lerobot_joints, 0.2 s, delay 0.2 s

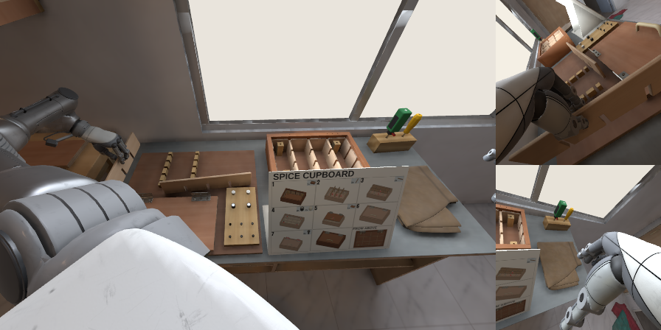R joints 67 54 -44 129 58 -103 76, 604 -152 407, 0 0 -100, 100 0 0, 104, tips 9 -10 133, 25 112 135, 7 113 135, -11 113 131. L joints -37 76 27 58 130 -87 -105, 185 792 132, 7 -7 -99, -65 76 -10, 2, tips 17 -40 134, 26 -58 136, 6 -58 135, -11 -44 65. Torso joints 803. Base. Head 41 48. Camera 113 55 700, 50 44 -75, 65 -76 0
{"right_j1.pos": 67.2, "right_j2.pos": 53.5, "right_j3.pos": -44.4, "right_j4.pos": 128.8, "right_j5.pos": 57.8, "right_j6.pos": -103.0, "right_j7.pos": 76.3, "right_grip.pos": 100, "right_thumb_x.pos": 8.8, "right_thumb_y.pos": -10.0, "right_thumb_z.pos": 133.1, "right_index_x.pos": 24.9, "right_index_y.pos": 112.2, "right_index_z.pos": 134.9, "right_middle_x.pos": 6.5, "right_middle_y.pos": 112.7, "right_middle_z.pos": 135.3, "right_ring_x.pos": -11.4, "right_ring_y.pos": 113.1, "right_ring_z.pos": 131.3, "left_j1.pos": -37.5, "left_j2.pos": 76.2, "left_j3.pos": 26.9, "left_j4.pos": 58.2, "left_j5.pos": 130.3, "left_j6.pos": -87.0, "left_j7.pos": -104.8, "left_grip.pos": 2, "left_thumb_x.pos": 16.8, "left_thumb_y.pos": -39.7, "left_thumb_z.pos": 133.7, "left_index_x.pos": 26.0, "left_index_y.pos": -58.1, "left_index_z.pos": 135.6, "left_middle_x.pos": 6.5, "left_middle_y.pos": -57.7, "left_middle_z.pos": 134.7, "left_ring_x.pos": -10.6, "left_ring_y.pos": -44.0, "left_ring_z.pos": 64.8, "t1.pos": 803.0, "forward.pos": 0.0, "left.pos": 0.0, "turn_left.pos": 0.0, "pan.pos": 40.9, "tilt.pos": 48.1}

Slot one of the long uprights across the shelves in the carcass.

{"right_j1.pos": 66.4, "right_j2.pos": 53.4, "right_j3.pos": -44.9, "right_j4.pos": 129.0, "right_j5.pos": 56.9, "right_j6.pos": -102.5, "right_j7.pos": 76.4, "right_grip.pos": 100, "right_thumb_x.pos": 8.8, "right_thumb_y.pos": -9.9, "right_thumb_z.pos": 133.1, "right_index_x.pos": 24.9, "right_index_y.pos": 112.2, "right_index_z.pos": 134.9, "right_middle_x.pos": 6.5, "right_middle_y.pos": 112.7, "right_middle_z.pos": 135.4, "right_ring_x.pos": -11.4, "right_ring_y.pos": 113.0, "right_ring_z.pos": 131.4, "left_j1.pos": -49.3, "left_j2.pos": 76.2, "left_j3.pos": 39.9, "left_j4.pos": 73.2, "left_j5.pos": 132.1, "left_j6.pos": -80.4, "left_j7.pos": -91.4, "left_grip.pos": 0, "left_thumb_x.pos": 24.8, "left_thumb_y.pos": -90.6, "left_thumb_z.pos": 100.7, "left_index_x.pos": 18.1, "left_index_y.pos": -29.1, "left_index_z.pos": 119.5, "left_middle_x.pos": 4.3, "left_middle_y.pos": -33.6, "left_middle_z.pos": 118.4, "left_ring_x.pos": -10.6, "left_ring_y.pos": -45.3, "left_ring_z.pos": 60.8, "t1.pos": 810.5, "forward.pos": 0.0, "left.pos": 0.0, "turn_left.pos": 0.0, "pan.pos": 40.9, "tilt.pos": 48.1}
